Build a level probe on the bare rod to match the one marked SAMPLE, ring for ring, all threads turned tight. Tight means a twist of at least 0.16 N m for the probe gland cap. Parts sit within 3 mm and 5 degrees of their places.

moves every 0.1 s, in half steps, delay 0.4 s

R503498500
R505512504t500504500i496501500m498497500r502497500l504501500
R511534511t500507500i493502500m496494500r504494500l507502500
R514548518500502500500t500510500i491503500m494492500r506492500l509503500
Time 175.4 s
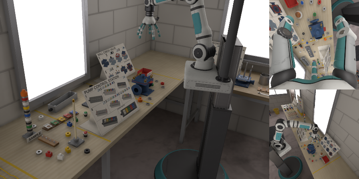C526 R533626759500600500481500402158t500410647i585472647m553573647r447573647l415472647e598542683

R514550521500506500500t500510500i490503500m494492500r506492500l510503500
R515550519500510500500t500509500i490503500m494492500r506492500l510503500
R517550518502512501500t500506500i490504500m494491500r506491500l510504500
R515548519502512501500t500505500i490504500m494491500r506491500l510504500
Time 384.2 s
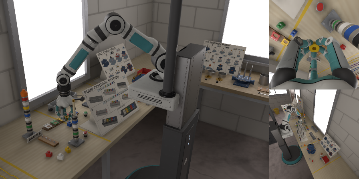C526 R410702578500600500428500431024t500481646i520494646m512517646r488517646l480494646e483566594

R526400477498514499500
R534406466501514498500
R547420453501516498500
R556434444500516500500
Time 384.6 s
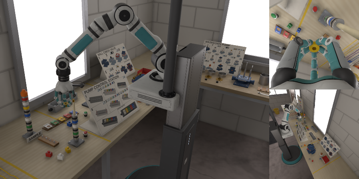C526 R411679576499600500420500440024t500481646i520494646m512517646r488517645l481494646e494555595

R552454449500510500500
R542470459
R523486477498502499500
R508494493r514485488l520504488
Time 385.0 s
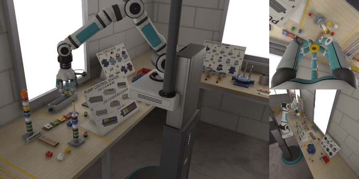C526 R419661568500600500413500450024t500481646i520494646m512517646r488517645l481494646e506547594

hold
hold
hold
hold
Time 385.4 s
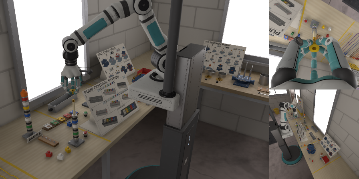C526 R426655560500600500412500453024t500481646i520494646m512517646r488517645l481494646e511545593

R504516501
R503534502
R503538502
R502532501
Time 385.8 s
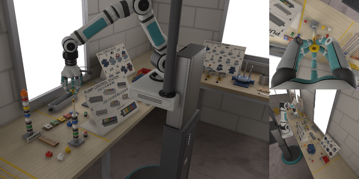C526 R426655560500600500412500453024t500481646i520494646m512516646r488517645l481494645e511545593

R503524500
R504518501
R503512502
R503510502
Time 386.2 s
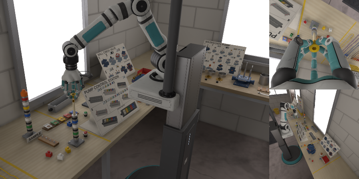C526 R426663560500600500412500453024t500481646i520494646m512516646r488517645l481494645e508547592

hold
hold
hold
R504526501
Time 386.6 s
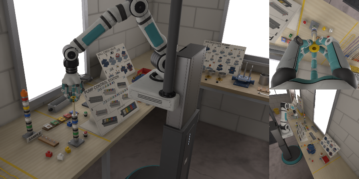C526 R426666560500600500412500453024t500481646i520494646m512516646r488517645l481494645e506548592

R504554501
R503570502i479506488r514486489l520503489
R503570502
R504560501
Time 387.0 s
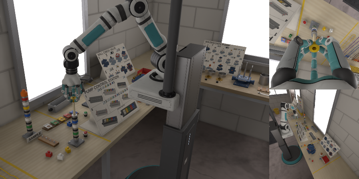C526 R426669560500600500412500453024t500481646i520494646m512517646r488517645l481494645e505549591

R504544501t500512494i484505491m490486491r511489492l515502492
R504526501t500504499i494502498m496495498r504496498l505501498
R503512502t500499500i501500500m500501500r499500500l499500500
R503504502
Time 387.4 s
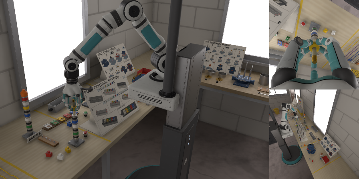C526 R426684560500600500412500453024t500481646i520494646m512517646r488517645l481494645e498554588

Rt500499499m500500499r500500499
Ri500500499m500500499r500500499l500499499
Rt500497500i502499500m502502500r499502500l498499500
Rt500494500i506497500m503504500r497505500l494497500
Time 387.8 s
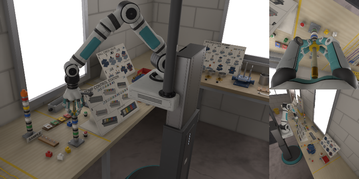C526 R426688561500600500412500453028t500479647i522493646m513518647r487518646l479494646e496555588

Rm504505500r496505500
Rt500496500i503499500m502503500r497503500
R503492500r499501501l498499501
R503464500
R503432502500498500500
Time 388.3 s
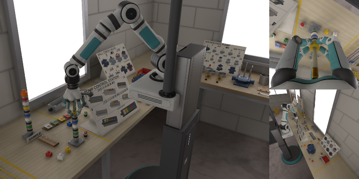C526 R426688561500600500412500453035t500475646i525492646m515521646r485521646l476492646e496555588

R503408502500496500500
R503396502500496500500
R502392504500496500500
R501396511500496500500
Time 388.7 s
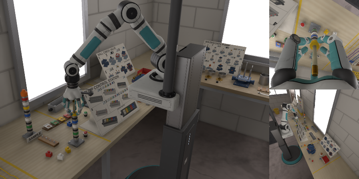C526 R426683561500600500412500453041t500472646i527491646m517523646r483523647l473491647e500552589

R504412541500494500500
R503430571
R503456594501496498500
R502482602501494498500
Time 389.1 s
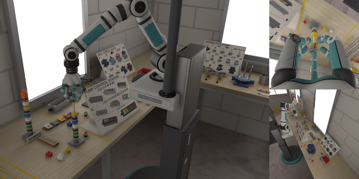C526 R426661561500600500413500450040t500472646i527491646m517523646r483523647l473491647e510545594

R502504605
R503520604502496501500
R504532602502494501500
R504538599
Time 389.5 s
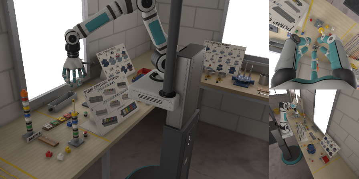C526 R427648577500600500415500447040t500472646i527491646m517523646r483523647l473491647e517542601

R504542596500496500500
R505546595500494500500
R508548595503494500500
R508548595502496501500
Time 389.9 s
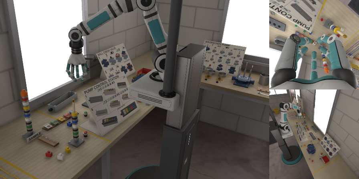C526 R427653600500600500417500444040t500472646i527491646m517523646r483523647l473491647e516542606

R509552590502496501500
R510556589502496501500
R513558588502496501500
R514558587502496501500
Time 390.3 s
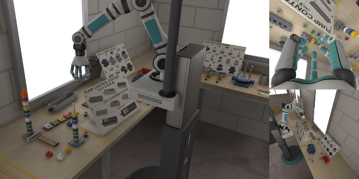C526 R427664621500600500420500441040t500472646i527491646m517523646r483523647l473491647e511544613

R518560585502494501500
R523564581502494501500
R528566578500496500500
R531568575501496498500
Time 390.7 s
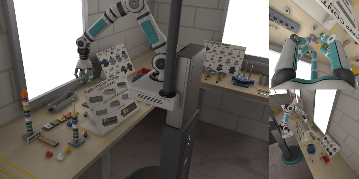C526 R429677640500600500421500438040t500472646i527491646m517523646r483523647l473491647e504549621

R535568573503496500500
R539568571502496501500
R541568567502496501500
R541568565502494501500
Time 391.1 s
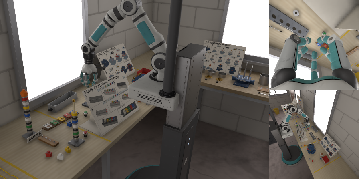C526 R434691658500600499424500435040t500472646i527491646m517523646r483523647l473491647e497555631

R537558554
R531542539
R517520521
R508506506
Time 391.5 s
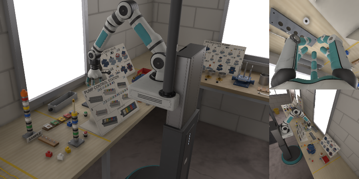C526 R442707673500600500426500432040t500472646i527491646m517523646r483523647l473491647e494563642

hold
hold
hold
hold
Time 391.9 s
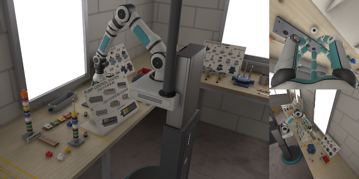C526 R447715680500600500427500432040t500472646i527491646m517523646r483523647l473491647e493567647

R500498500
hold
R501498498
hold
hold
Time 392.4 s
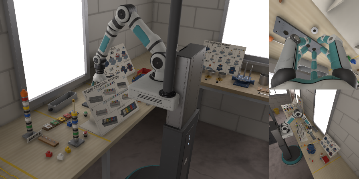C526 R447715680500600501427500432040t500472646i527491646m517523646r483523647l473491647e493567647

hold
R512516501
R523536500
R530552500498500499500
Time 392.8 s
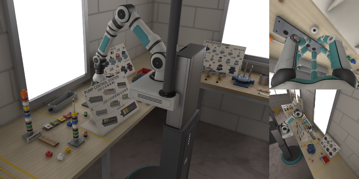C526 R446715680500600501427500432040t500472646i527491646m517523646r483523647l473491647e493567647

R530560500
R523562500
R516558499
R507548501
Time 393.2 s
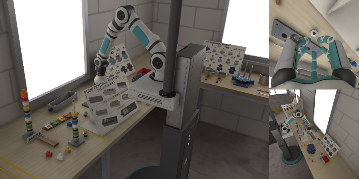C526 R450722680500600500427500432040t500472646i527491646m517523646r483523647l473491647e491571650

R503536500t500501500m500499500r501498500l502501500
R501520498t500504500i496501500m498496500r503496500l505502500
R501508498r503496500
R503502500t500504500m497497500r503496500l505502500
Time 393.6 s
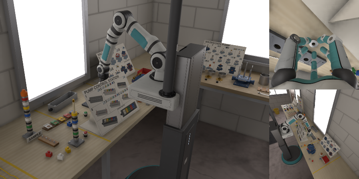C526 R453734680500600500427500432040t500472646i527491646m517523646r483523647l473491647e487579654

Rt500504500i496501500m497497500r503496500l505502500
Rt500504500i496501500m497497500r503496500l505502500
Rt500504500m497496500r503495500l505502500
R504500498t500502501i501500500m501500500r500499500l501500500
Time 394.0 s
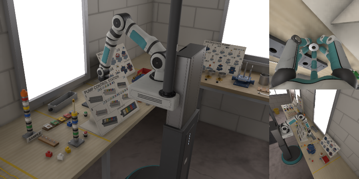C526 R453737680500600500427500432032t500476646i524492646m515520646r486520647l477492647e486581655

R504482498t500505497i492503496m495493495r505492495l509503495
R502456497t500511494i483505491m489486490r510486490l517506490
R488426493500502500500t500515491i477507487m485481487r514481486l523507486
R477408484498504499500i479507488l522507487
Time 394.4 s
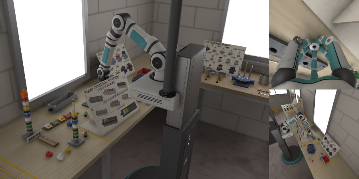C526 R453737680500600500427500432027t500479647i522493647m514518647r488518648l479493648e486581655

R466402476498506499500m487483488r513483488
R463404466500506500500i480506488
R463408459500504500500i479505488m487484488
R464410455498504499500
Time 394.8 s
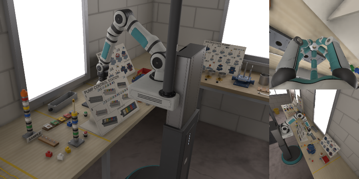C526 R450723678500600500426500433024t500480646i521494646m513516646r488516646l481494646e490571649

R465414447498506499500
R465418440499506502500
R469424433499504502500
R471430427500504500500
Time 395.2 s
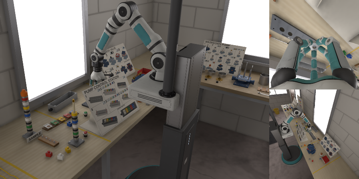C526 R442703670501600500424500436024t500480646i521494646m513516646r488516646l481494646e496560638

R473436421498506499500
R475438418498506499500i479505488r514484488l522505487
R478442414499506502500
R479446413499504502500
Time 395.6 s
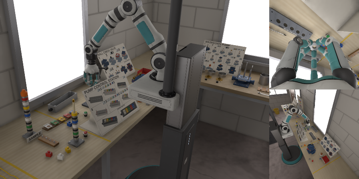C526 R434687655500600500421500439024t500480646i521494646m513516646r488516646l481494646e501552627

R481448410498504499500
R484452407498506499500
R486456403499506502500i479504488m486485489r514485488
R490460401499504502500
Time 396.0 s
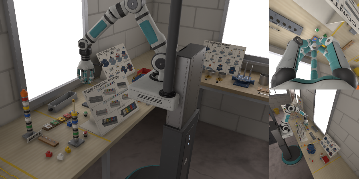C526 R429674636500600500419500442024t500480646i521494646m513516646r489516646l481494646e506547618

R496466401498504499500
R500470399498506499500
R503476398499506502500
R504478397499506502500
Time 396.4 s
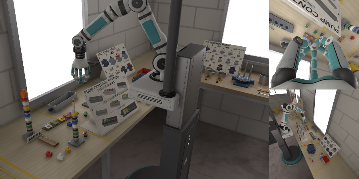C526 R425665615500600500416500445024t500480646i521493646m513516646r489516646l481494646e509545610

R505480395
R507480396498504499500
R507482396498506499500
R507484399499506502500
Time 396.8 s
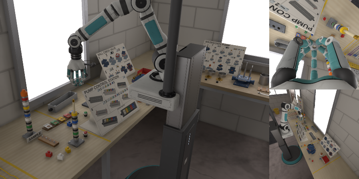C526 R425659592500600500414500449024t500480646i521493646m513516646r489516646l481494646e511544603

R508486415
R506488436
R503492467
R505498491498500499500
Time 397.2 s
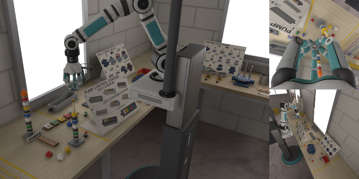C526 R426656569500600500412500452024t500480646i521493646m513516646r489516646l481494646e511545596

R503498502t500515491m485485489l522505487
hold
hold
hold
